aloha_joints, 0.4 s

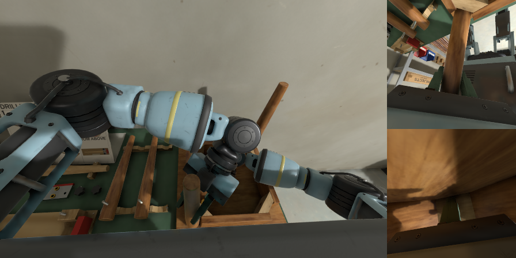R joints 65 35 -75 96 107 -72 -90, 305 -54 39, -58 58 -57, -71 -71 0, 0. L joints 116 -5 -102 97 133 -106 -123, 243 5 252, -53 53 -66, -71 -70 0, 37. Torso joints 443. Base. Camera 171 -3 613, 66 -3 -75, -5 -100 0
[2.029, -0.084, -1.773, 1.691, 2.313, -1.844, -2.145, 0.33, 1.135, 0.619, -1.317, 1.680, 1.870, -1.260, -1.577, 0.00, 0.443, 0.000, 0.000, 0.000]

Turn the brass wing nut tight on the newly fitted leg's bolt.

[2.023, -0.079, -1.781, 1.699, 2.299, -1.831, -2.143, 0.24, 1.125, 0.709, -1.301, 1.818, 1.870, -1.255, -1.525, 0.00, 0.442, 0.000, 0.000, 0.000]
